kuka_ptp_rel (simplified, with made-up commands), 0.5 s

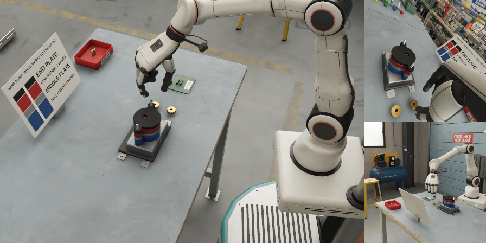R joints 25 11 104 25 58 -93, 611 -124 86, 0 0 -100, 87 50 0, 26, tips 21 33 176, 22 100 178, 9 62 106, -14 57 94, -30 55 85. Torso joints 403. Base. Camera 479 975 1097, 2 -69 -72, -100 -7 4

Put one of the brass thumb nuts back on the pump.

PTP_REL {A1 0.00, A2 1.91, A3 2.24, A4 3.65, A5 -3.68, A6 -2.67}
